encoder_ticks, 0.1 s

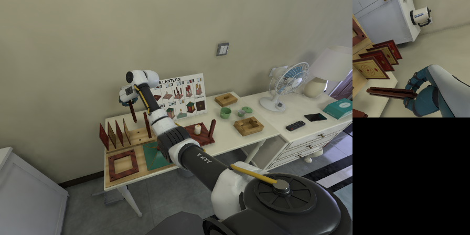R joints 54 4 62 32 -77 -85, 714 -195 275, 54 -14 -83, 26 96 1, 13, tips 15 33 124, 23 61 125, 6 62 125, -9 40 62, -19 37 57. Torso joints 445. Base. Head -34 43. Camera 62 -50 752, 60 -41 -69, -57 -82 0
2663,2092,2755,2417,1171,1085,13,15,33,124,23,61,125,6,62,125,-9,40,62,-19,37,57,445,0,0,2048,1656,2540

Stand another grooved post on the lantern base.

2709,2094,2782,2412,1106,1122,0,16,45,120,22,54,123,6,56,123,-10,40,62,-19,37,57,445,0,0,2048,1656,2540
